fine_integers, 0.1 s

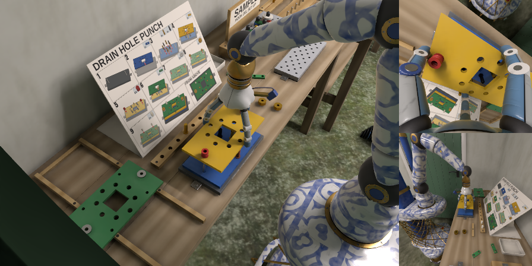R 450 -37 81, 0 -1 -100, 0 100 -1, 137, tips 0 -77 148, 67 38 148, -67 37 148. Base. Camera 166 562 768, 37 -56 -75, -82 -57 2
44970,-3724,8074,-23,31392,-190,13734,0,-7650,14790,6725,3799,14805,-6652,3730,14769,0,0,0

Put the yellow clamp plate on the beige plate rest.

44963,-3712,8424,-25,31411,-68,12260,0,-6602,15038,2629,2798,15204,-2350,2728,14970,0,-1,0
